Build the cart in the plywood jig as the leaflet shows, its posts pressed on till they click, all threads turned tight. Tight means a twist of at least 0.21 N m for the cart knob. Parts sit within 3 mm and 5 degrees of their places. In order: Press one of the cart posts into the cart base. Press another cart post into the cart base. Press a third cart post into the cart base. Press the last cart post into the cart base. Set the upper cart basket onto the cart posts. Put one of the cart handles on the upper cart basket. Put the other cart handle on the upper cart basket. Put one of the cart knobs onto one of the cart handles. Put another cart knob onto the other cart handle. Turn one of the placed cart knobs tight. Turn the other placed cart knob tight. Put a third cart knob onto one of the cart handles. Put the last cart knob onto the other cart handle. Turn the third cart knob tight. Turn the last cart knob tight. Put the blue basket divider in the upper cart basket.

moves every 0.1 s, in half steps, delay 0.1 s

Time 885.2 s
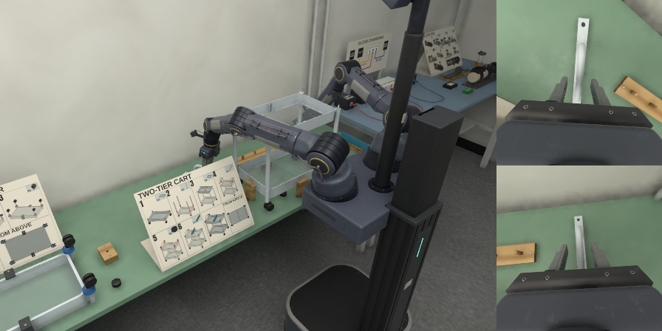C533 R560751721462574555582500558045e604644647 L448752631481598509543500590045e493660563

R499510502 L499508502
R499510502 L498508499
R499508502 L498506499
R499506502 L498508499
R499508502 L499508502
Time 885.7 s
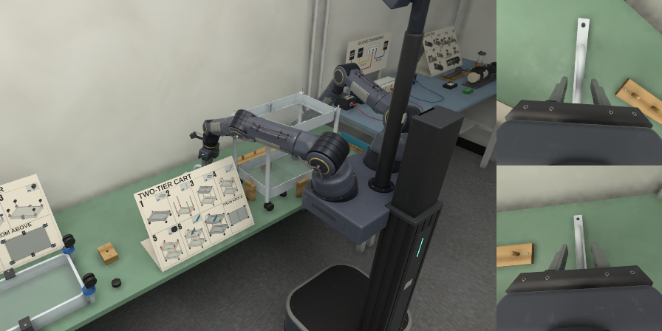C533 R559754722462574555582500558045e604647648 L447754631481598509543500590045e493662564

R499508502 L497508500
R497510500 L498508499
R499508502 L498508499
R499508502 L497508500
R500508500 L499508502
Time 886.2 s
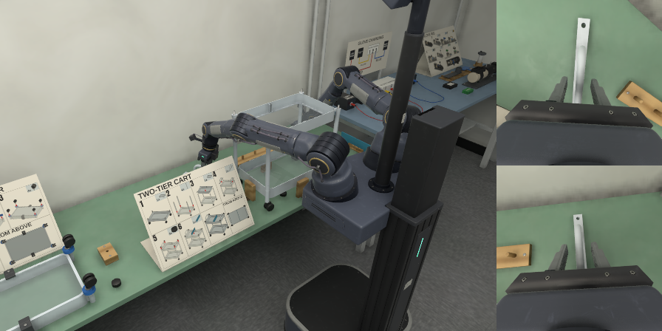C533 R559756723462574555582500558045e604650648 L446757632481598509543500590045e494666565

R500506500 L500508500
R500504500 L498506499
L498504499
L501504498
hold
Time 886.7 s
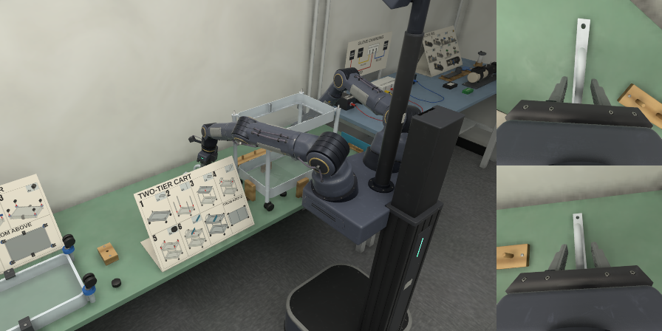C533 R558758723462574555582500558045e604652649 L445760632482598509543500590045e495671567

L501498498
hold
hold
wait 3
L502498494
hold
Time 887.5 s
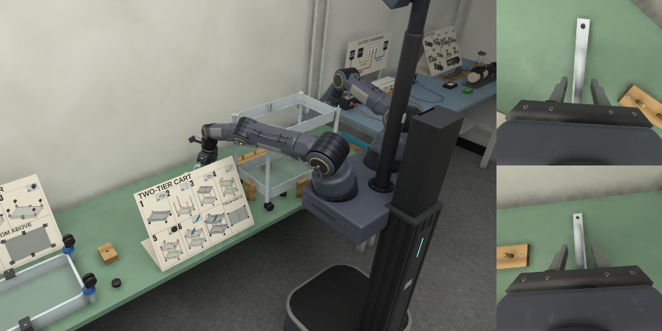C533 R558758723462574555582500558045e604652649 L445760632481598509543500590045e495671567

hold
hold
R501498498500500500460 L503496500500500500460
R501498498500500500460 L503496500500500500460
R501498498500500500460 L504498498502500501460
L502498497
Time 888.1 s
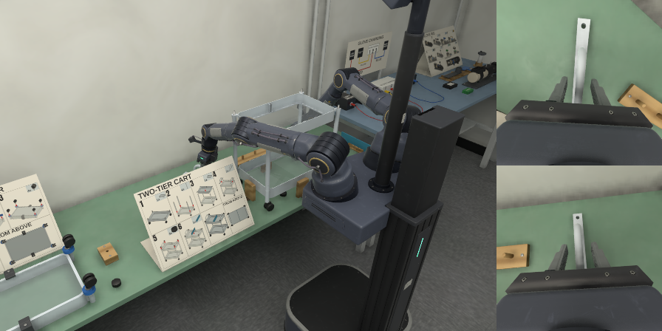C533 R558758723462574555582500558045e604652649 L445760632481598509543500590045e495670566

R500498497500500500461 L501498496500500500460
hold
hold
hold
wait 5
R502492497 L501492498
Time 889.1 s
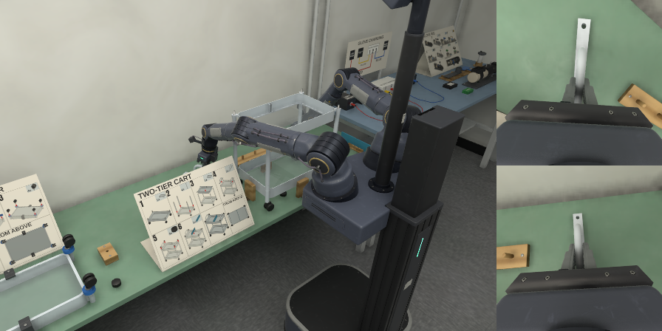C533 R558758723462575555582500558014e605652649 L445760632481598509543500590013e495670566

R502484497 L502484497
R502468497 L502468497
R503456492 L504454495
R506440485 L506434489500504500500
R512428477 L509422482500506500500
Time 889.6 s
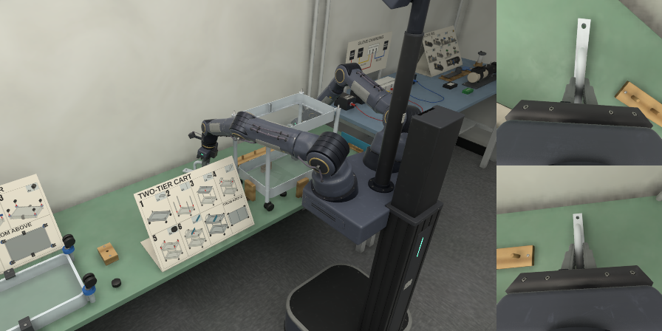C533 R559749722462574555582500558014e605643647 L445751631481598509544500590013e493661563

R521416466 L513410472500508500500
R525412456 L518404469500512500500
R525412454 L518402466500512500500e497412458
R526412455 L518402466500512500500e503418460
R528410453 L518400466498512499500
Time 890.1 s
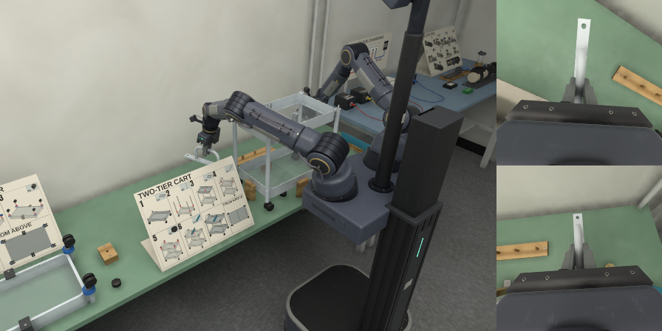C533 R565726712462574555582500558014e608618637 L449725623481598511553500585013e490635551

R527410453 L520400467500512497500
R527408453500498500500 L521400466501512498500
R527412453 L524406465500512500500
R526410455 L535410466500512500500
R525408454 L547414468500512500500
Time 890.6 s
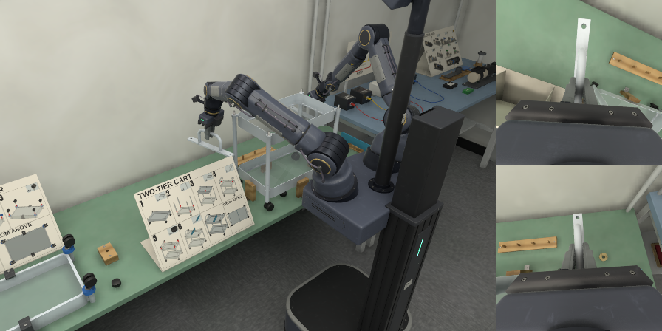C533 R572701699461574555581500558014e623598624 L456700615483598514563500578013e494617537

R520410450 L558420466500512500500
R513410445 L568426466498512499500
R506410442e560460440 L571430465498512499500
R501412441 L572430467500512500500
R497416440 L571430465500512500500
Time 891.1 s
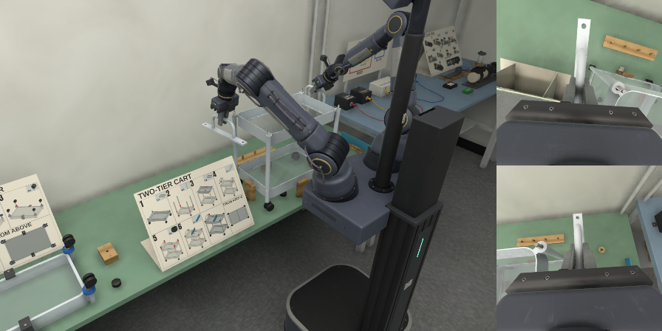C533 R575677685461574555581500558014e641586608 L473680606485598515571500570013e504601524

R499418437 L571428465498512499500
R503422432500498500500 L566424465498512499500
R507426430 L561424465501512498500
R511434436500498500500 L552426471501510498500
R514444448 L540436477500508500500
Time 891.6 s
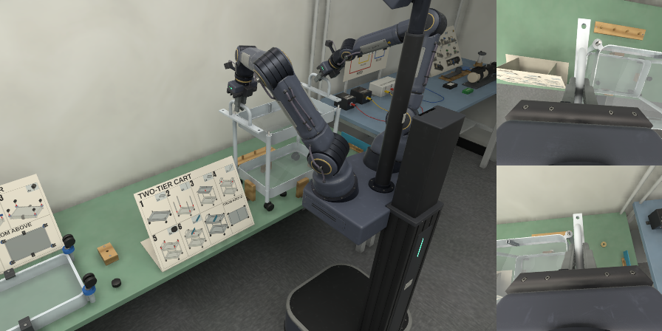C533 R576657667460574554581500559014e659583594 L490660596487598517578500562013e516591511

R512460467500498500500 L526454489500506500500
R510472480 L516468495
R504486491 L507484498
R502494497
L501498498
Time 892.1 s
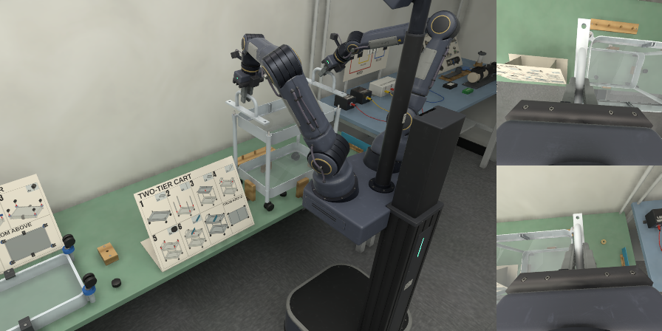C533 R578651662460574554580500560014e665584591 L494653595487598517580500560013e520589509

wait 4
R503498500 L500500500
hold
hold
hold
R501502498 L502502497
R501510498 L502510497
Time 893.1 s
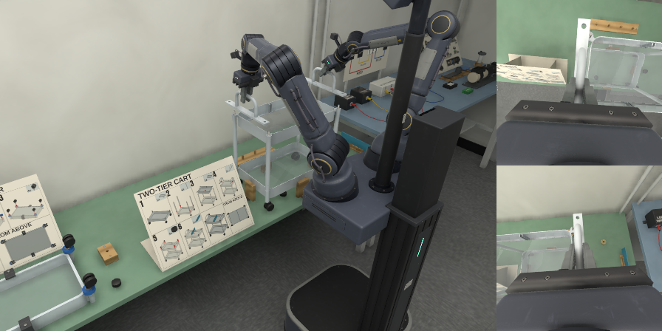C533 R579651662460574554580500560014e665584590 L494653595487598517580500560013e519589509

R502518497 L502518497
R501522496 L502522497
R501520496 L501520496
R501514498 L500514497
L501504498
